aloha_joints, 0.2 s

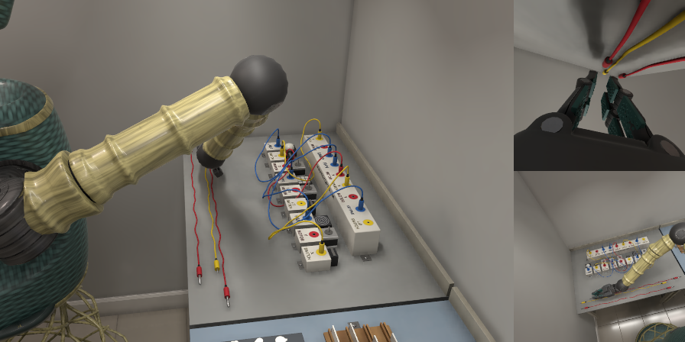R joints 115 5 48 113 -34 27 148, 627 313 57, 26 88 -39, -96 28 0, 20. Torso joints 583. Base. Camera 175 -1055 810, 36 78 -51, 91 -42 1
[2.005, 0.090, 0.836, 1.977, -0.588, 0.465, 2.577, 0.17, 0.583, 0.000, 0.000, 0.000]

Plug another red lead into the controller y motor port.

[1.976, 0.080, 0.832, 1.959, -0.593, 0.474, 2.565, 0.18, 0.583, 0.000, 0.000, 0.000]
